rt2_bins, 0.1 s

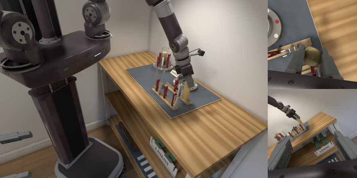R 258 -347 1019, 60 79 -7, 72 -58 -38, 94. L 520 323 980, 37 21 -91, 50 -87 0, 35. Base. Camera 625 -408 1408, -42 70 -57, 85 52 2

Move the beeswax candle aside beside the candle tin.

0 128 128 128 128 128 128 0 136 143 128 128 128 134 187 128 128 128
